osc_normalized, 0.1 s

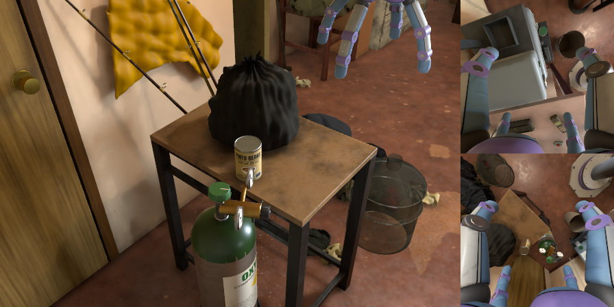R 487 -554 1037, 0 0 -100, 49 87 0, 195, tips 0 -109 179, 109 0 179, 0 109 179, -109 0 179. L 736 258 892, 0 0 -100, 0 -100 0, 195, tips 0 110 179, 110 0 179, 0 -110 179, -110 0 179. Camera 561 285 1410, 21 -76 -61, -97 -22 -5

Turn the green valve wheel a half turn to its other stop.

[0.027, 0.007, -0.025, 0.005, -0.019, -0.055, -0.80, 0.000, 0.000, 0.000, 0.000, 0.000, 0.000, 0.000, 0.000, 0.000, 0.000, 0.000, 0.000, 0.000, 0.000, 0.000, 0.000, 0.000, 0.000, -1.00, 0.000, 0.000, 0.000, 0.000, 0.000, 0.000, 0.000, 0.000, 0.000, 0.000, 0.000, 0.000]
